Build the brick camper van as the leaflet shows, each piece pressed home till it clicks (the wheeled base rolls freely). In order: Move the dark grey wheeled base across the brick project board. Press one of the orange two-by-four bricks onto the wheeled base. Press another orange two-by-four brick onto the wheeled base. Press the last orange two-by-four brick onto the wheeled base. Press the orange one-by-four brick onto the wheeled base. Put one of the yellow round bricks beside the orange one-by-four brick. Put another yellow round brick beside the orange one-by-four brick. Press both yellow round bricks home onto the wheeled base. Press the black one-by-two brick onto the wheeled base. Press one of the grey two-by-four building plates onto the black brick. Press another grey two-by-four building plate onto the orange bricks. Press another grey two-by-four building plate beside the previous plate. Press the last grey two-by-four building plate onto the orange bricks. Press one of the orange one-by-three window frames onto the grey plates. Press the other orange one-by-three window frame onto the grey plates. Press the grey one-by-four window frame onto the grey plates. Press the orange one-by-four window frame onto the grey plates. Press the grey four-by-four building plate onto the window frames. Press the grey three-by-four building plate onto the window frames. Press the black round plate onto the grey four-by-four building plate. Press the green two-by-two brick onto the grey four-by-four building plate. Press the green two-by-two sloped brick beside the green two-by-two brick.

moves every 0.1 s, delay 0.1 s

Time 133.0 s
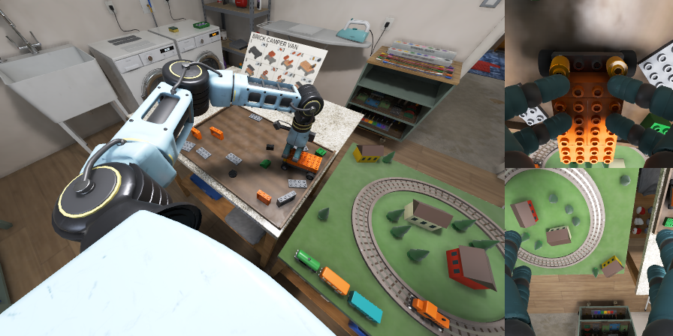C552 R613524298500600500424500565112t519434631i519566631m481566631r481434631e585505236 L540615354501600501547499588026t518521607i519478608m481478608r481522608e466545341 E540553

L498494498t500505503i500496503m500498501
L498492497t500504503i500496503m500500501
L498493498t500501502m500501500r500501500
L499495498500500500500t500498500i500501500r500499499
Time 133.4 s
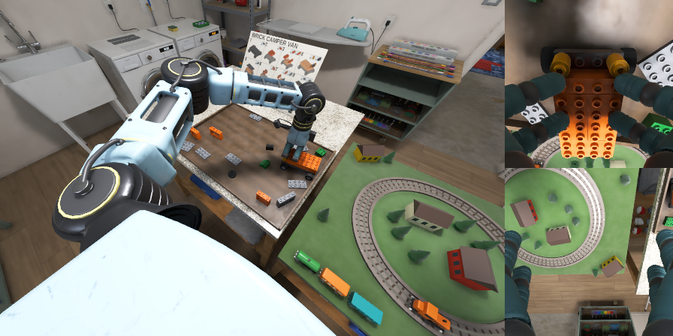C552 R612524297500600500424500565112t519434631i519566631m481566631r481434631e585505235 L539613353500600500547500588036t518526611i519475611m481476610r481525611e465543339 E540553

Lt500497498i500502498
hold
hold
hold
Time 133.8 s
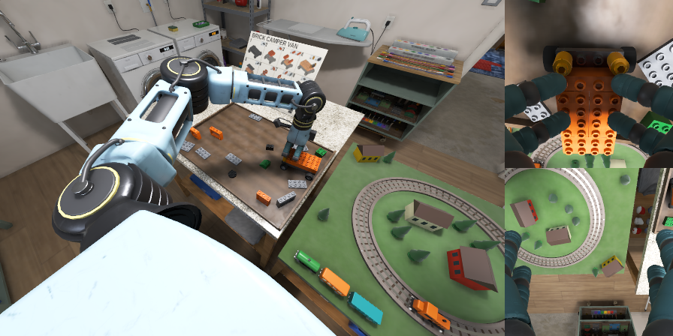C552 R612524297500600500424500565112t519434631i519566631m481566631r481434631e585505235 L539613353500600500547500588031t518524609i519476609m481477610r481524610e465543339 E540553

L498502500501500502500
L497505500502500503500
L498508501502500503500
L499510501
L500513501500500499500
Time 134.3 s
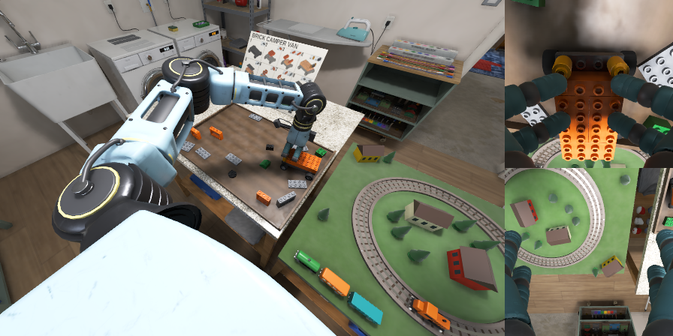C552 R612524297500600500424500565112t519434631i519566631m481566631r481434631e585505235 L539614353497600501547500588031t518523609i519476609m481477610r481524610e466543339 E540553

L500517501498500497500
L499517501497500496500
L499516501497500496500m500498501
L498510500t500502502
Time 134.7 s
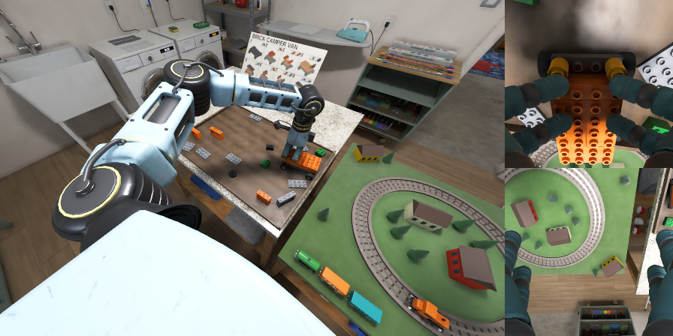C552 R612524297500600500424500565112t519434631i519566631m481566631r481434631e585505236 L540615355500600501547499588027t518522607i519478607m481478608r481522607e466545341 E540553

L497504499498500500500i500498503m500497501
L497499498499500502500t500503503i500497504r500502503
L497496497m500497502r500503503
L498493497t500504503
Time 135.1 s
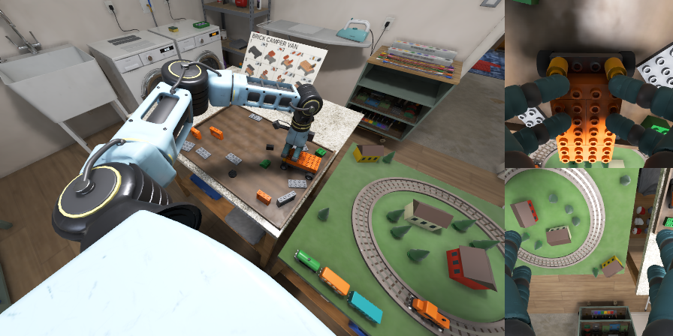C552 R613524297500600500424500565112t519434631i519566631m481566631r481434631e585505236 L539615354501600500547499588027t518522608i519478608m481477608r481522608e465544340 E540553

L499491497i500497502
Lt500501501m500501500
Lt500499499i500500499r500499499
Lt500498499m500501499
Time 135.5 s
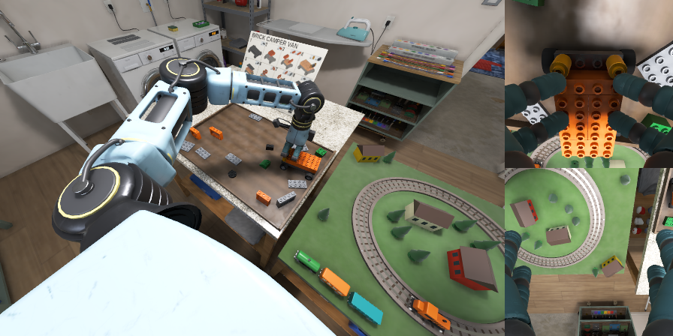C552 R612524297500600500424500565112t519434631i519566631m481566631r481434631e585505235 L539613353500600500547500588034t518525611i519475611m481475610r481524611e464543340 E540553

Li500501499
L499499499i500501499
hold
L497497501500499499500t500494500i500506500m500505500r500495500
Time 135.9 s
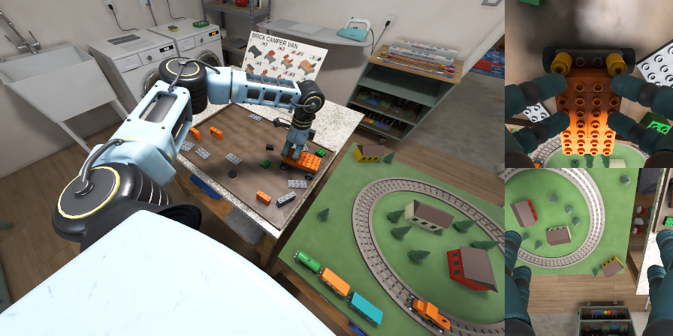C552 R612524297500600500424500565112t519434631i519566631m481566631r481434631e585505235 L539613353500600500547500588031t518523610i519476610m481476609r481524610e464543340 E540553

L495493505498497497500i500505500
L487491516496491491500i500505500m500505500r500495500
L476493530493484482500t500498499i500503499m500502499r500497499
L468500540491479476500t500496497i500507496m500507496r500493496
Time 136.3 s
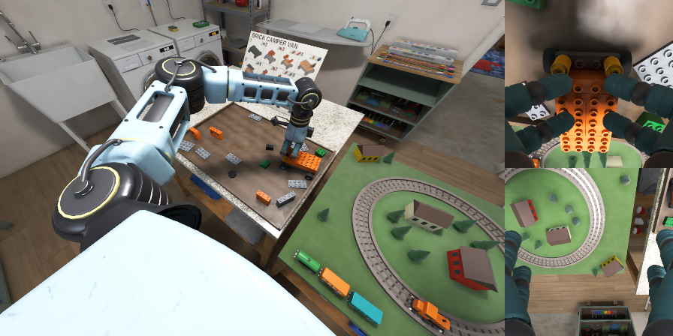C552 R612524297500600500424500565112t519434631i519566631m481566631r481434631e585505235 L537611355503600498544500590021t518518610i519481609m481481609r481519609e461543340 E540553

L465508542492477474500t500499500i500501500m500502500r500499500
L470514536494480478500
L479516525497486484500
L488514513499492491500i500499501m500499501r500501501
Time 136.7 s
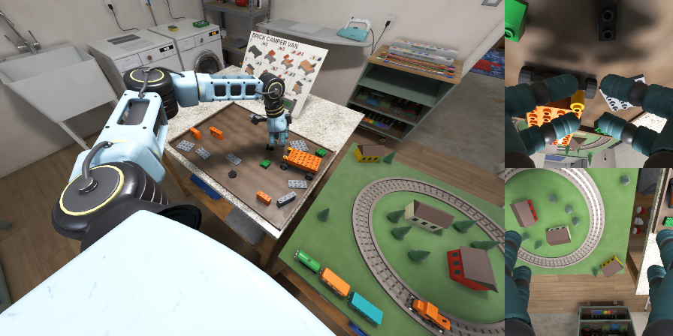C552 R612523297500600500424500565112t519434631i519566631m481566631r481434631e585505235 L529613368530595493522500598016t518516609i519484608m481484608r481516608e444548338 E540553

L495509505
hold
hold
hold
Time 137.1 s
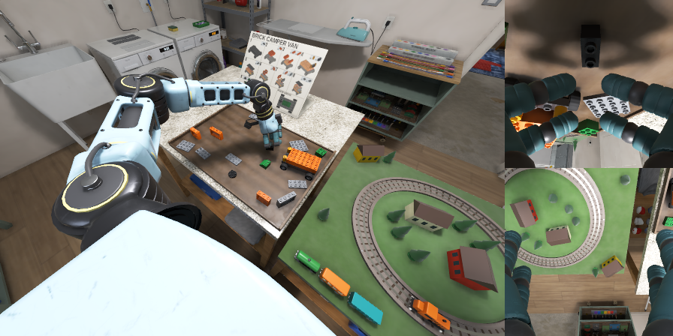C552 R612524297500600500424500565112t519434631i519566631m481566631r481434631e585505235 L525616371538592494515500599018t518517609i519483609m481483609r481517609e439550337 E540553

hold
L501505499
L501511499500499500500
L501516499
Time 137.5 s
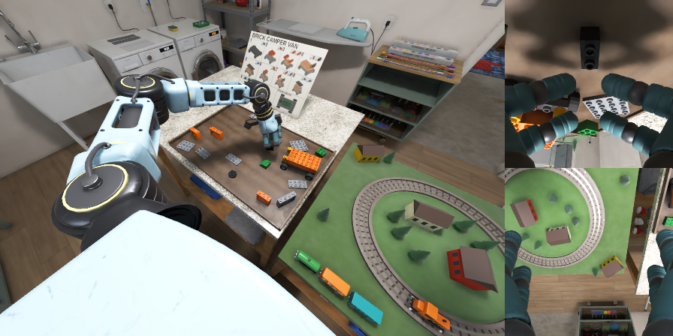C552 R612524297500600500424500565112t519434631i519566631m481566631r481434631e585505235 L526617372538592494515500599018t518517609i519483609m481483609r481517609e439550337 E540553

L500517499
L500512499
hold
L500502498
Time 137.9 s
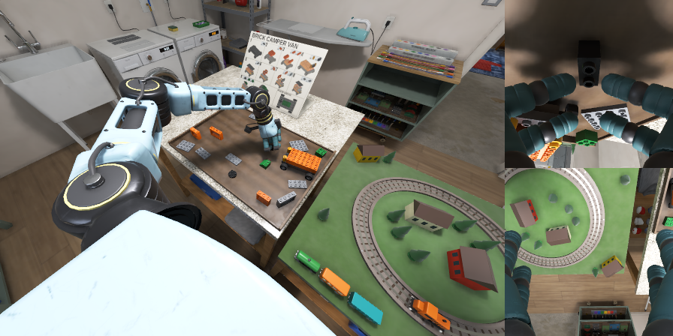C552 R612524297500600500424500565112t519434631i519566631m481566631r481434631e585505235 L526622372538592494514500599018t518517609i519483609m481483609r481517609e440552337 E540553

hold
hold
hold
Lt500495500i500505500m500505500r500495500
hold
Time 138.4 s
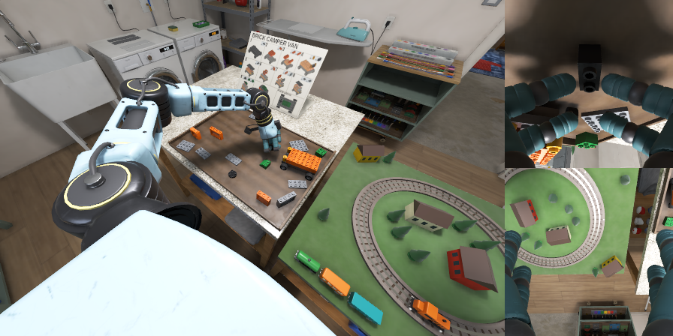C552 R612524297500600500424500565112t519434631i519566631m481566631r481434631e585505235 L526623372538592494514500599018t518517609i519483609m481483609r481517609e440552337 E540553

Lt500495500i500505500m500505500r500495500
Lt500495500i500505500m500505500r500495500
Lt500500499i500499500m500505500r500495500
Li500499499m500505500r500495500
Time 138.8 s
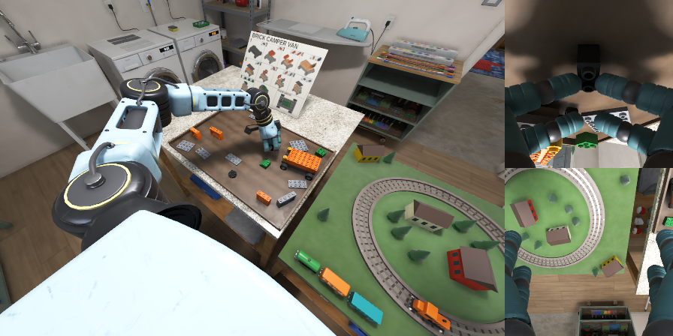C552 R612524297500600500424500565112t519434631i519566631m481566631r481434631e585505235 L526623372538592494514500599009t518512610i519487610m481489609r481512609e440552337 E540553

Lt500501499i500499499m500505500r500495500
Lt500499500i500501499m500501500r500499500
Lt500497499i500505498m500502498r500498498
Lt500497498i500505497m500502497r500498497
Lt500497498i500505497m500503497r500497497
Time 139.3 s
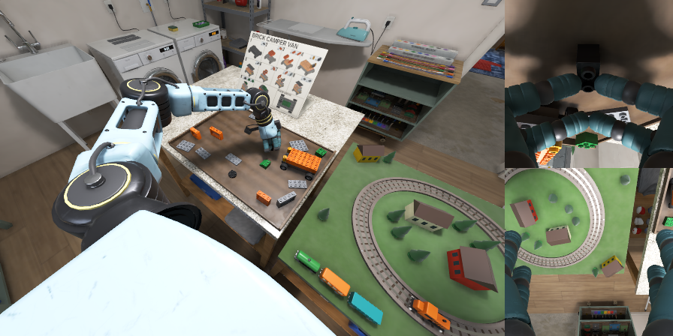C552 R612524297500600500424500565112t519434631i519566631m481566631r481434631e585505235 L526623372538592494514500599008t518511609i519488609m481493609r481507609e440552337 E540553

Li500504499
Lr500497498
Lt500497499i500504498m500503498
L500495499i500505498m500504498r500496498
L500486498500502499500t500496498i500505497m500504497r500496497
L501473495500510499500i500506497m500505497r500495497
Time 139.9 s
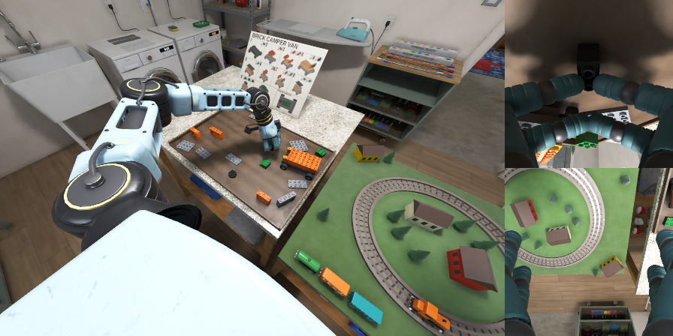C552 R612524297500600500424500565112t519434631i519566631m481566631r481434631e585505235 L526622372538592494514500599006t518510609i519489609m481494608r481506608e440552337 E540553

L501461491500524500500i500505497m500503498r500497498e505488502
L502458487500537500500t500497498
L503464484500546500500t500496498i500506496m500504498r500496497
L504473482500550500500t500496497i500507495m500505496r500494496
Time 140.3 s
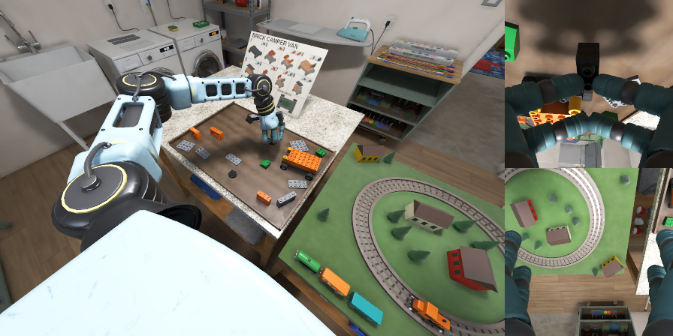C552 R612524297500600500424500565112t519434631i519566631m481566631r481434631e585505235 L526611369536592485540500592006t518510609i519488609m481494608r481506608e441549337 E540553

L504480481500551500500t500495496i500508494m500506495r500493495
L504486481500551500500t500494496i500510493m500507495
L504490481500552500500i500511492m500508494r500492493
L504493480500552500500t500493496
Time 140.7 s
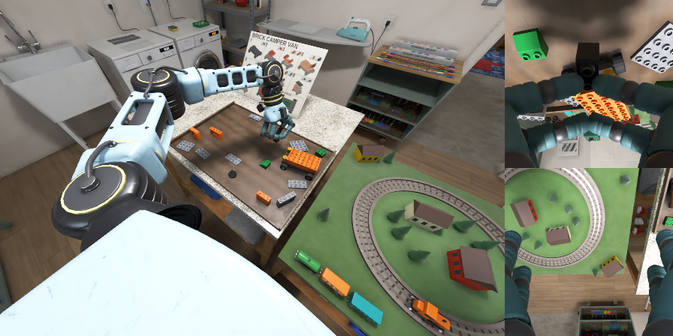C552 R612524297500600500424500565112t519434631i519566631m481566631r481434631e585505235 L527605363522592468583500556006t519510608i519488609m481495607r481506608e449548339 E540553

L504496480500552500500m500508494
L504499480500551500500t500493495r500492494
L504502480500551500500e537497498
L504507481500549501500
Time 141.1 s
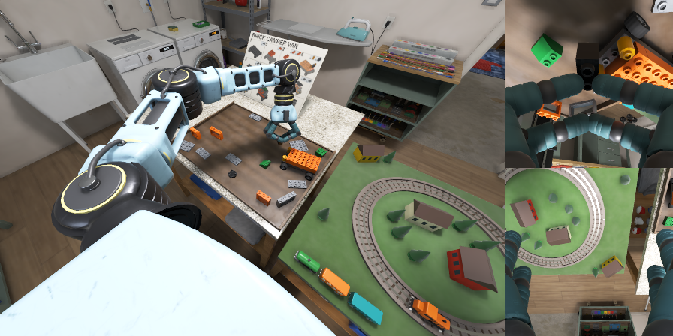C552 R612524297500600500424500565112t519434631i519566631m481566631r481434631e585505235 L528604357501592461600500502006t519510609i519488609m481495607r481505607e459548340 E540553

L504513483500544501500
L502518487500533500500
L501521491500520500500
L500518495
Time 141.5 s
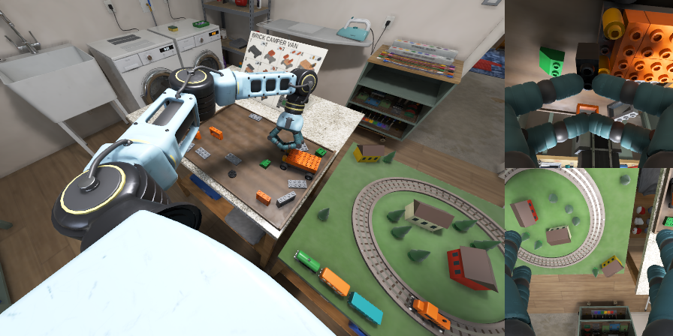C552 R612523297500600500424500565112t519434631i519566631m481566631r481434631e584505235 L528608353483592465590500457006t519510609i519488609m481495607r481505607e468548339 E540553

Lt500496497i500508494m500505497r500495497
Lt500497498i500506496m500503498r500497498
hold
Lm500503498
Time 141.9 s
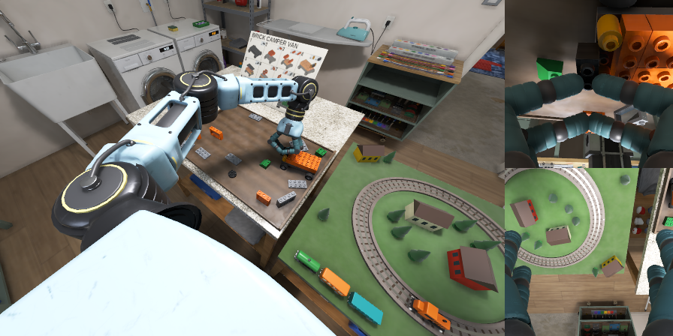C552 R612523297500600500424500565112t519434631i519566631m481566631r481434631e585505235 L528612352482592466588500453006t519510609i519488609m481494608r481506608e469550339 E540553

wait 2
L502500498503500500500
L505500496506501499500
L506499495506501499500
L506499495
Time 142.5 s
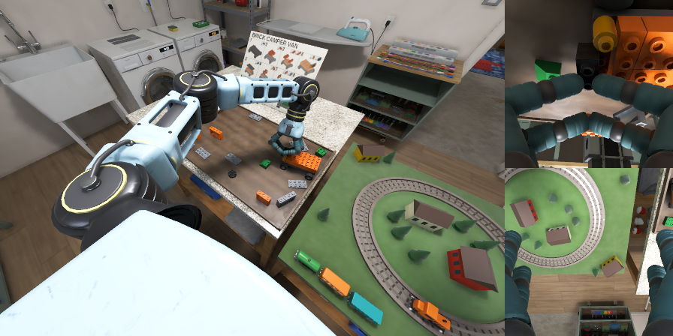C552 R612523297500600500424500565112t519434631i519566631m481566631r481434631e585505235 L529612351482593469588501453006t519510609i519488609m481494608r481506608e469549339 E540553

L504499496502500500500
hold
hold
hold
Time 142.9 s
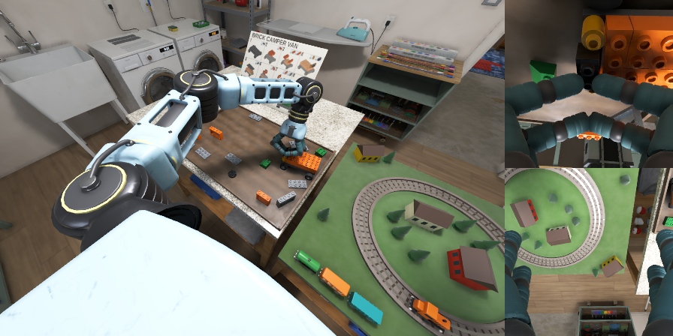C552 R612523297500600500424500565112t519434631i519566631m481566631r481434631e585505235 L531612351482594471588503452006t519510609i519488609m481494608r481506608e470549339 E540553

L501501498501500500500
L502502497503501500500
hold
L501501498
L500501498
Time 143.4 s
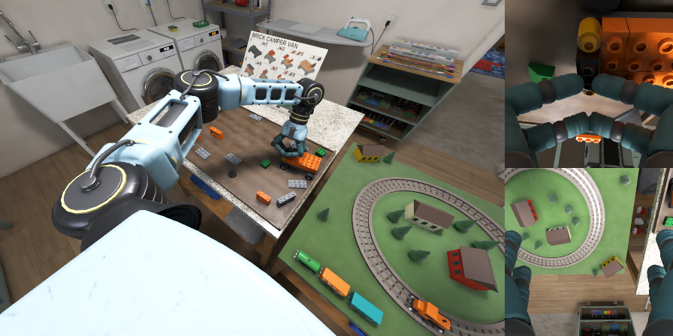C552 R612523297500600500424500565112t519434631i519566631m481566631r481434631e585505235 L531613350482595474588504452006t519510609i519488609m481494608r481506608e470549339 E540553

hold
L499502499
L499502499
L500502499
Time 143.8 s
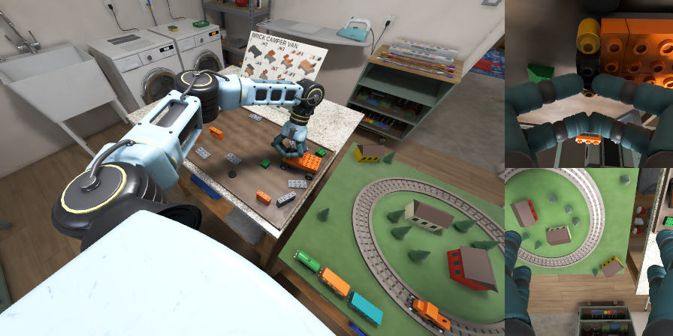C552 R612523297500600500424500565112t519434631i519566631m481566631r481434631e585505235 L531613350482595474587504452006t519510609i519488609m481494608r481506608e470549339 E540553

hold
Li500506495
Li500508495m500505497r500495497
Lt500496498i500509494m500506496r500494496
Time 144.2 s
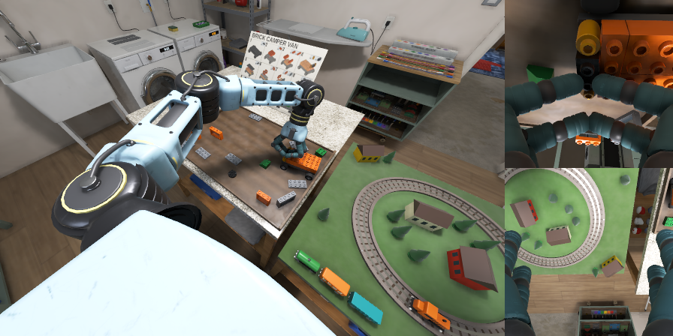C552 R612523297500600500424500565112t519434631i519566631m481566631r481434631e585505235 L532614351482595474587504452006t519510608i519488609m481494608r481506608e470549339 E540553

Lt500495497i500510493m500507495r500493495
Li500511492r500492494
Lt500494496i500512491m500508494r500491493
Lt500497498i500506496m500504497r500496497
L499500499t500499500i500499500m500499500r500501500
L499497499t500502500i500498500m500498500r500503500
L499494499t500505500i500495500m500496500r500504500
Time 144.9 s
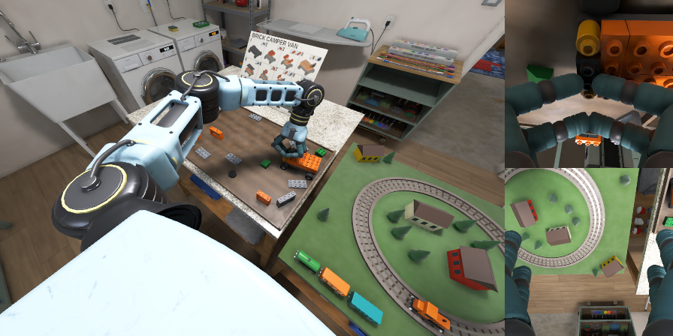C552 R612523297500600500424500565112t519434631i519566631m481566631r481434631e585505235 L532614351482595474587504452006t519510608i519488609m481494608r481506608e470549339 E540553

L499491498t500508500i500494500m500491500r500509500
L499489498t500505501i500496500m500491501
L499490498r500507501
hold
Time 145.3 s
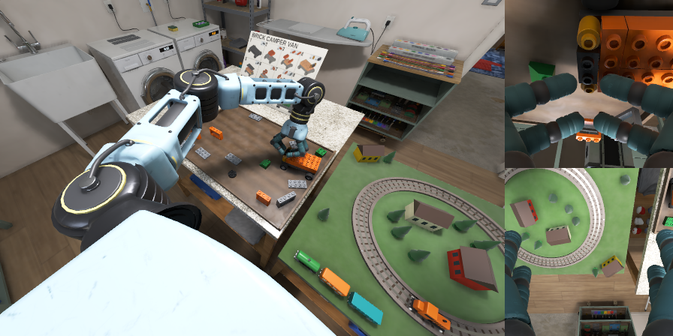C552 R612523297500600500424500565112t519434631i519566631m481566631r481434631e585505235 L531611350482595474587504452017t519516609i519483609m481487608r481513608e470548339 E540553

hold
Lm500499500
L500499499
hold
L500498499500501500500t500495500i500505500m500505500r500495500
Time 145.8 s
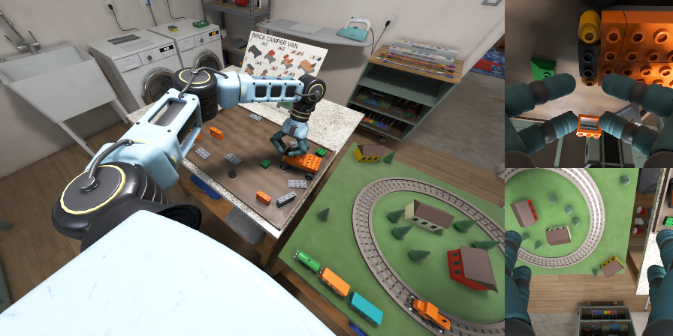C552 R612523297500600500424500565112t519434631i519566631m481566631r481434631e585505235 L531610350482595474587504452018t519517609i519483609m481483609r481517609e469548339 E540553

L501496499501505500500
L502493499502512499500t500495500i500505500r500495500
L504491500503525497500t500495500i500505500m500505500r500495500
L505491500504537495500t500495500i500505500m500505500r500495500
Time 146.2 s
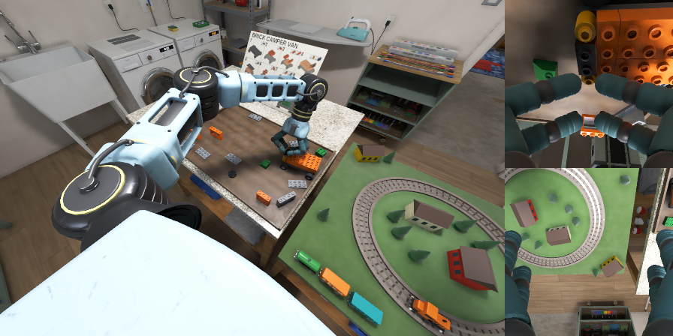C552 R612523297500600500424500565112t519434631i519566631m481566631r481434631e585505235 L532609351480595476584504445008t519511609i519487609m481488609r481512609e470547339 E540553

L507493501505546493500t500495500i500505500m500505500r500495500
L507496501505551492500t500495500i500505500m500505500r500495500
L507499501503552491500t500499500i500501500m500501500r500499500
L507500501502553491500t500497498i500504498m500503498r500497498
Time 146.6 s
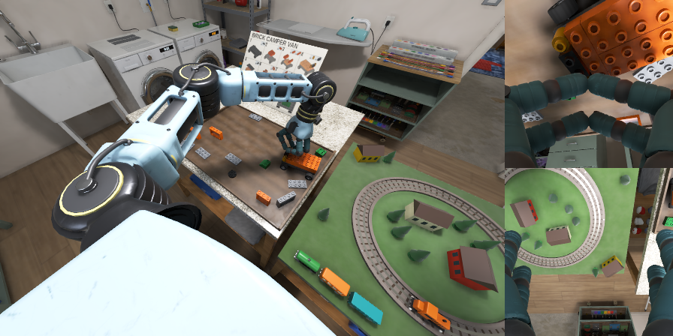C552 R612523297500600500424500565112t519434631i519566631m481566631r481434631e584505235 L534607352479597491547502412000t519506610i519492610m481493609r481507609e471546339 E540553

L507502502501552491500m500503498r500497498e493498501
L507504502500552491500e491499501
L506507502498549492500
L505509501497544493500
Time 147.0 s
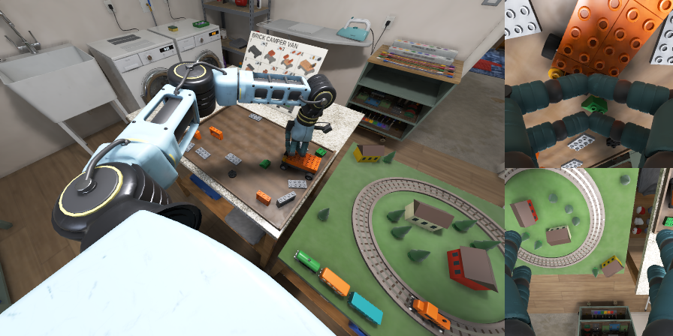C552 R612523297500600500424500565112t519434631i519566631m481566631r481434631e585505235 L537608353488599502491501400000t519505609i519493609m481494609r481506609e468545339 E540553

L504511501498534494500
L503510501498524496500t500499499i500502498m500502499
L501507500
L500504499499506499500
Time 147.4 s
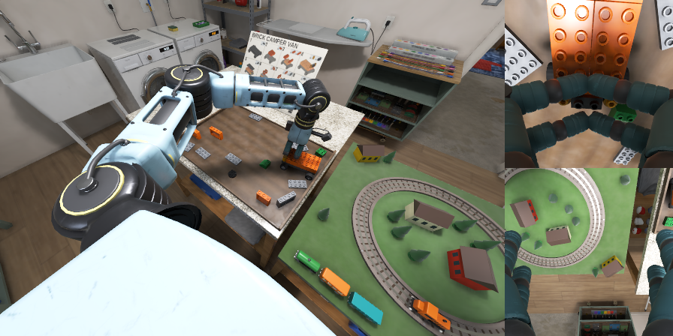C552 R612523297500600500424500565112t519434631i519566631m481566631r481434631e585505235 L538611353495600503455500410000t519505609i519493609m481494609r481506609e466547340 E540553

L500501499500502499500
Lr500498499
hold
Lt500499499
L499501499
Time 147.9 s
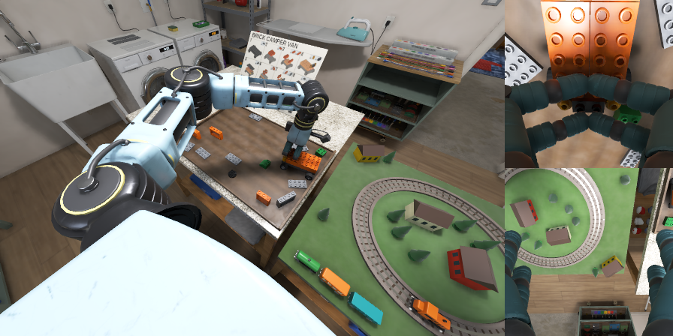C552 R612523297500600500424500565112t519434631i519566631m481566631r481434631e585505235 L538612354496600502453500412000t519506609i519493609m481494609r481506609e466547340 E540553

L499505499
L499507499i500501499
L499508500
L500508500499500498500
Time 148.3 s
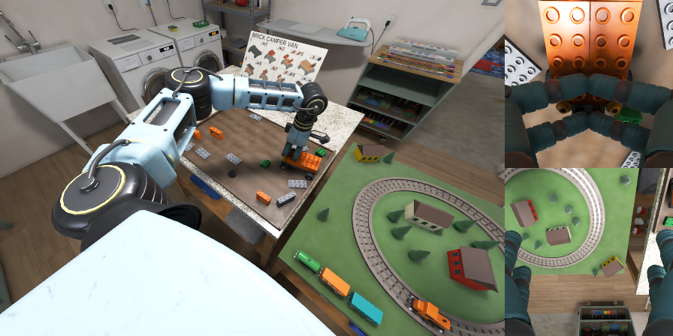C552 R612523297500600500424500565112t519434631i519566631m481566631r481434631e584505235 L538614354496600502453500412000t519506609i519493609m481494609r481506609e466548340 E540553

L500510500498500496500
L500510500498500495500m500501499r500499499
L499510500498500495500t500500499
L499507500498500497500
